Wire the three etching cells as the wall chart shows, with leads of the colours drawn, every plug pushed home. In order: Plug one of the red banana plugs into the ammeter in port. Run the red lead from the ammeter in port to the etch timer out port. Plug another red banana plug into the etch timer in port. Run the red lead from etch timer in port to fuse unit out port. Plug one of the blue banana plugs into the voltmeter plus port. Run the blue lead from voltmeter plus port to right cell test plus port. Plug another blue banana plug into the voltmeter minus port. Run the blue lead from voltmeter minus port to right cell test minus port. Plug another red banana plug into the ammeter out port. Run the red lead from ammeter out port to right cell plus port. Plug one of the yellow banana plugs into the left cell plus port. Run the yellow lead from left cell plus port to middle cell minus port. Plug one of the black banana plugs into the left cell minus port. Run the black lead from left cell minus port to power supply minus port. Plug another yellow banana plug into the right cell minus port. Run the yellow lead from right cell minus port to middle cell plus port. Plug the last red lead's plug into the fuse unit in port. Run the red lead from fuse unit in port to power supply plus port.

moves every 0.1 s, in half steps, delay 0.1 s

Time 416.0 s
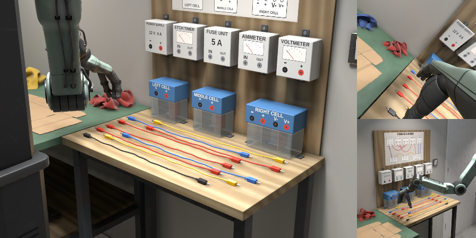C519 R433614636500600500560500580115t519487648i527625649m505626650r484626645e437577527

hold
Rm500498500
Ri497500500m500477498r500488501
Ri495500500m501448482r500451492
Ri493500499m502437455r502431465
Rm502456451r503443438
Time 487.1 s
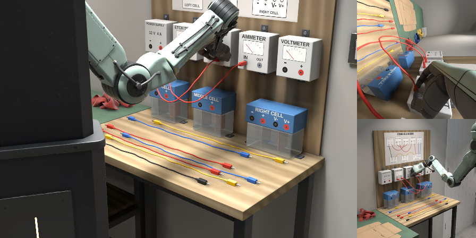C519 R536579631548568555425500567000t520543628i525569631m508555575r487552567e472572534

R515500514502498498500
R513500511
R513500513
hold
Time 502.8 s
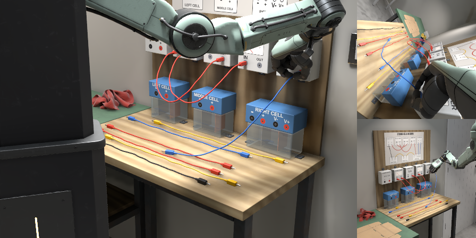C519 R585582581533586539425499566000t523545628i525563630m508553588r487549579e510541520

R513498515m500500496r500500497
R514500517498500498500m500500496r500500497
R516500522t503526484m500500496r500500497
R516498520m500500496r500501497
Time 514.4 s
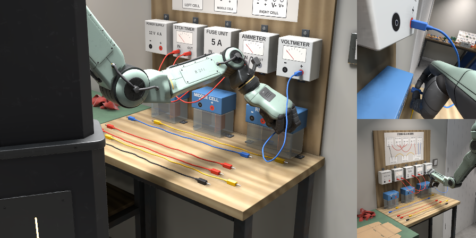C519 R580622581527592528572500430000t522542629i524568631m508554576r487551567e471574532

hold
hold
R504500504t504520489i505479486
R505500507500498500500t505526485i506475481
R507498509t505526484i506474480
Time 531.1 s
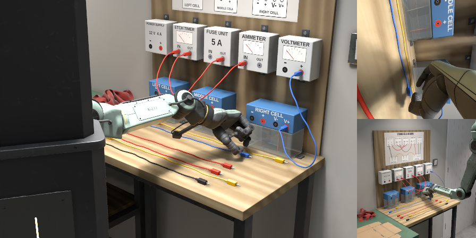C519 R555641589567569473548487587009t522536629i523576631m508553590r487548580e444589517

R500524500
R498512500
hold
hold
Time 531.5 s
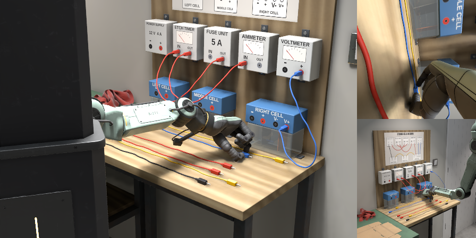C519 R555645589567569473548487587008t521537628i523576631m508553590r487548580e445588517

Rt502500500
Rt502499500i500498500
Rt502502500i501495500
Rt502503501i501495500
Rt502504501i501495500
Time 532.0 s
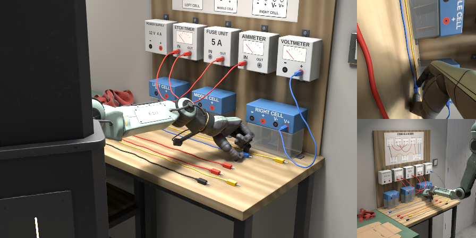C519 R555645589567569473548487587006t520537628i524573631m508553590r487548580e445588517

Ri501495500
Ri500495500
Rt502499500i500499500
Rt502505497i501494496m500500498r500501498
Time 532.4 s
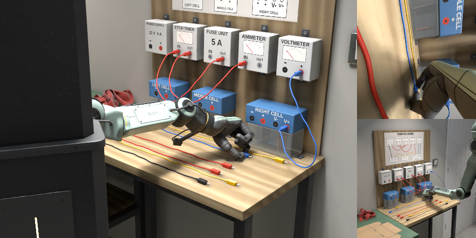C519 R555645589567569473548487587002t521540629i525568631m508553590r487548580e445588517

R500504498t503512494i502489493m500499496r500500496
Rt503517491i503485490
Ri503486492m500500496r500500496
R500496500t504518492i503484492m500500496r500500497
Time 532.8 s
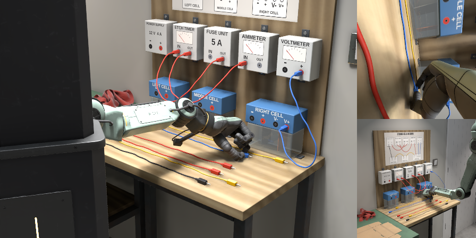C519 R555645589567569473548487587000t521541628i525567629m508552586r487548576e445588517

R500486500m500500496r500500497
R500462498498496500500t503514493i502488493m500500496r500501497
R501442494496492500500t503510495i501492495m500500496r500501497
R501436488492484499500t503508496i502493496m500500496r500501497
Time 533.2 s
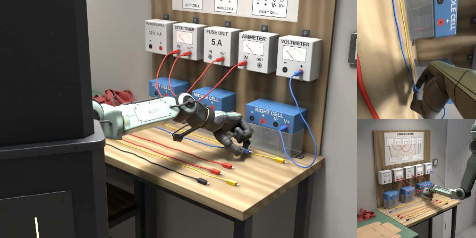C519 R555640589568569474546488588000t520541628i525567630m508552580r487549572e444589516

R501440486490478501500m500500497r500501497
R501440486488476501500t503510495i502491495m500501498
R503442486488474501500t502512494i501490494r500501498
R506448482486470499500t502514493i501488493m500502499r500502499
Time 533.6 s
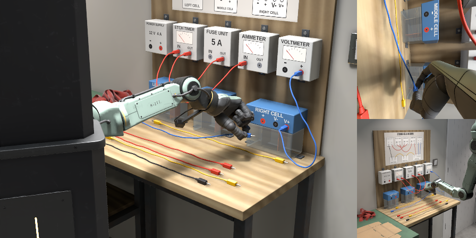C519 R556626586571567480531495595000t522541628i526567630m508553577r487550568e443590513

R506448482486468499500t503516492i503486492m500501499
R506448482486464499500t503518491i503484491
R510448481484460498500
R512450481482458498500
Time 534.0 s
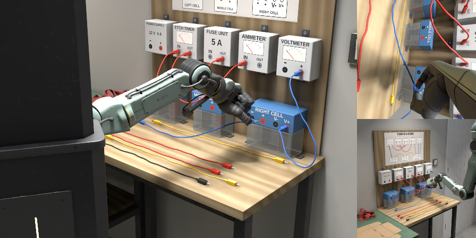C519 R557614583576565493505505600000t521541628i525567631m508554576r487552568e444590511

R512446483482456498500i502484490
R513444487480454496500
R517444490480454496500
R523440494482454496500
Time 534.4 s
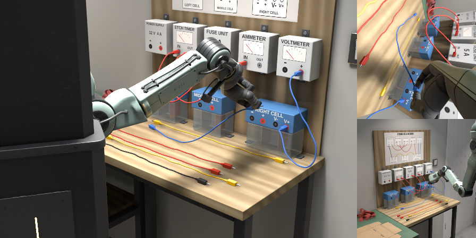C519 R559602580577562511471519594000t521541628i526567631m508554576r487552568e453587511

R528436497484454496500
R534436501484456496500
R537438510484458496500
R540446518486466497500
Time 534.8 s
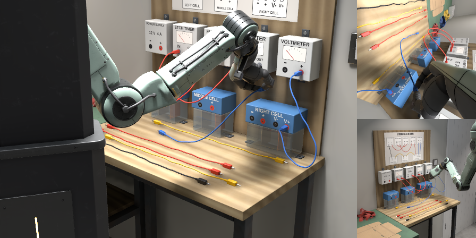C519 R564590581574561528445530578000t521541628i526567631m508554576r487552568e470580515

R540456524490474497500
R534472525494484499500
R524486522498492500500t504517491i502485490
R513496513t503513493i501488493r500500499
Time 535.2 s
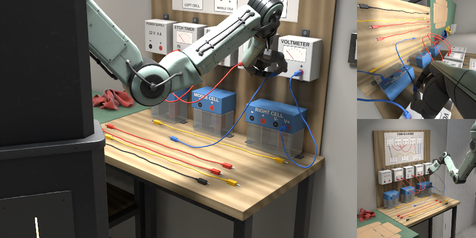C519 R573580587568562539431537562000t521541628i526567631m508554576r487552568e485569520

R504498504500500500500t503508496i500492496m500501499
Ri501493496m500500499
hold
R500500500m500500501
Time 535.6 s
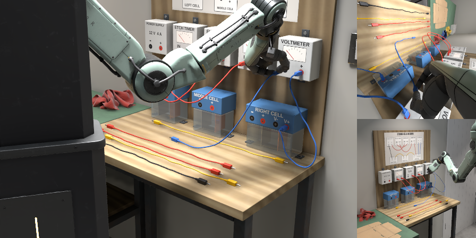C519 R574580588568562539430537562001t521541629i525567631m508554575r487552567e487567521

hold
hold
R500500504498500500500
R501500506496500502500
R503500508496500504500
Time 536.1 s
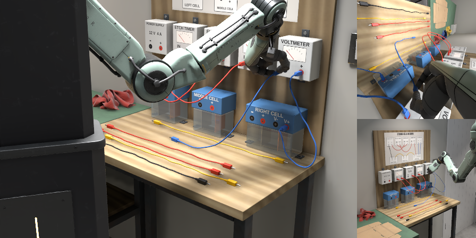C519 R574580588568563539430537561001t522541628i525567631m508555576r487552567e487567522

R505500509496498504500
R505500509496498504500
R505500509496500504500
R505498509
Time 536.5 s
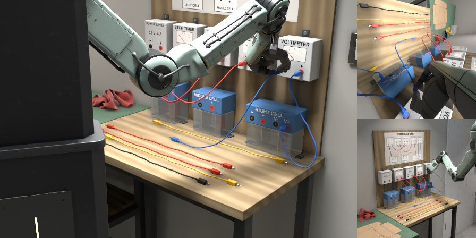C519 R575580590566566537429537559001t522541628i525567631m508555576r487552567e489564524

R503498506
R504500504
R506500505
R505500507
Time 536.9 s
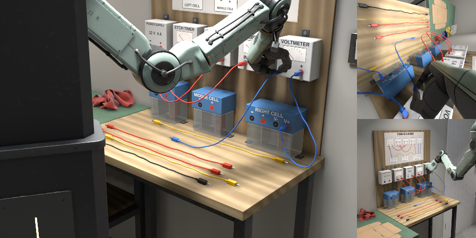C519 R576580591565567536429538559001t522541628i525567631m508555576r487552567e490562525

R503498506
R503498506
R504500504
R505500507
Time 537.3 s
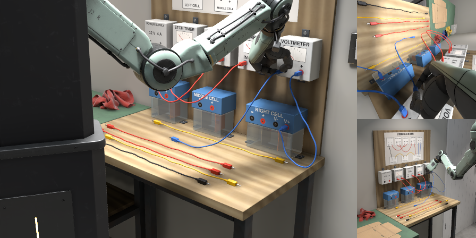C519 R578580593565567536429538559001t522541628i525567631m508555576r487552567e491561526

R507500507
R505500507t501509496i502492496r500500501
Rt501510495i502491495
Rt501509496i502492496
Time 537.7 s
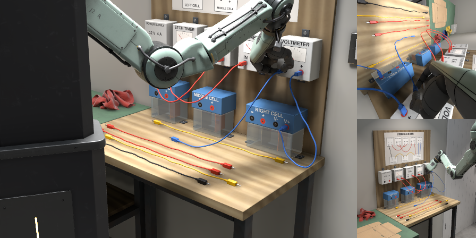C519 R578580594565567536429538559001t522541628i525567631m508555576r487552567e492560526

Rt501511495i502490495
Rt501513494i502488493
Rt501515493i501486492
R502500502t503523487i503479486
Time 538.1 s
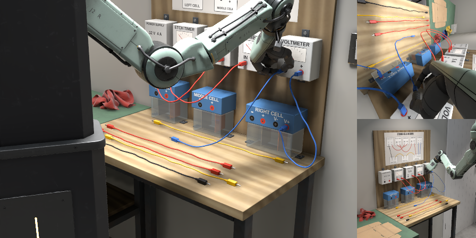C519 R579580594565566536429538559000t522541628i527567630m508555576r487552568e492560527

R502502504t504527483i501477483
R502502504t504529483i500476483
R505500507i504475482
R507500509i505474481
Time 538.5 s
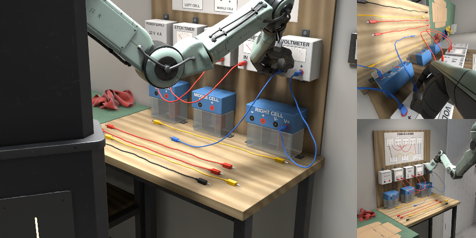C519 R579580594565567536429538559000t521541629i525567631m508555576r487552568e492560527

R509500511
R511500513
R511500513498500500500
R511500513
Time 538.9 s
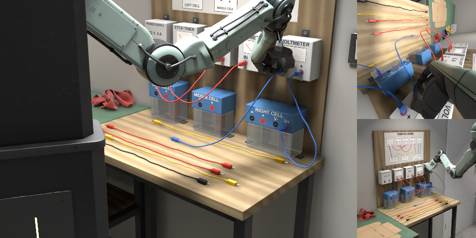C519 R579580595565567536429537559000t521541629i525567631m508555576r487552568e493559527

R514500517
R516500518500498500500
hold
hold
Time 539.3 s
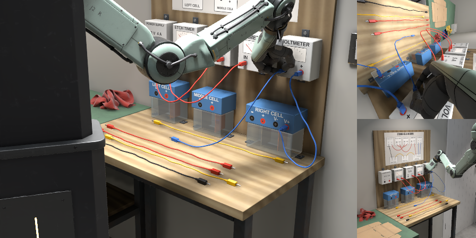C519 R580580595565567536428538559000t522541628i525567631m508555576r487552568e494558528

R509500511t503519490i503481488
R506500505t501505498i501495498
R502500502t500499500i500501500
R496500498
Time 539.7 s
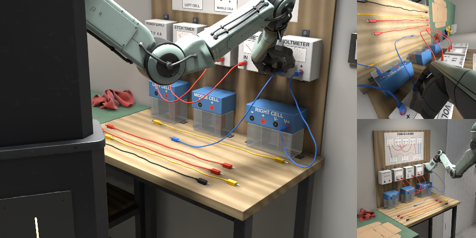C519 R580580595565567536428538559000t522541628i526567631m508555576r487552568e493559528

R477494486500506504500t500499500
R453490471501512510500t500499500i500501500
R429504463504526519500t500497499i499504500
R417522464507540529500t500495499i498509499m500499505r500498504
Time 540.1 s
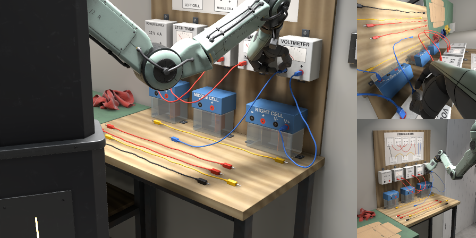C519 R575579592564569534430535562004t522538629i525568631m508555576r487552568e490562526

R423538470509546533500t500497500m500498509r500499506
R434548477509546535500t500500501m500498509r500499506
R445554485510546537500i500501500m500500507r500499506
R455558489511546535500m500500505r500498505
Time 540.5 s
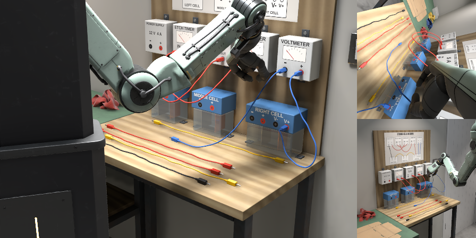C519 R558587585555581518448516584010t522535629i523577631m508552584r487551573e477574520

R459564492511546535500r500498504
R462568496513544535500
R460572500515544534500
R458574502515544534500r500500501
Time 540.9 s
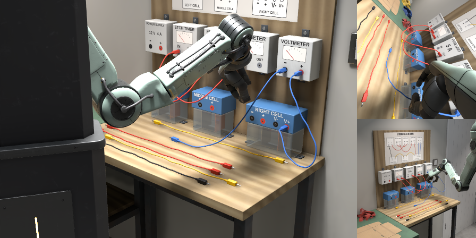C519 R547601582536593510479498598009t522536629i524577631m508552589r487548579e467581516

R454574501515546534500
R450574501515546534500
R445574503515546532500
R445570507515546530500
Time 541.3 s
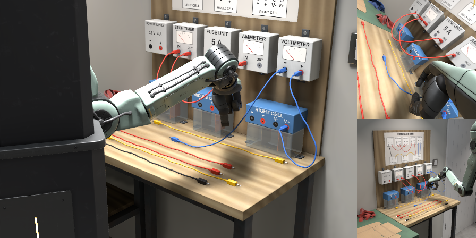C519 R536618583514598512516486598009t522536629i524577631m508552589r487548580e453587510

R444562517517546528500
R443556527515546528500
R448540543511544527500
R452524558507542527500
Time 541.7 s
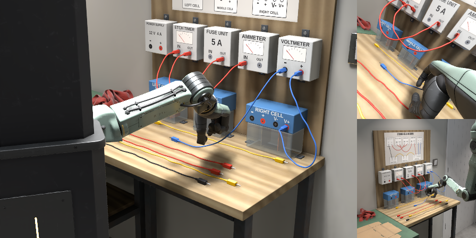C519 R525631586499598520549483586009t522536629i524577631m508552589r487548580e439591505

R455514570505538527500
R456508578505534527500
R459506572504528522500
R466508555501518514500
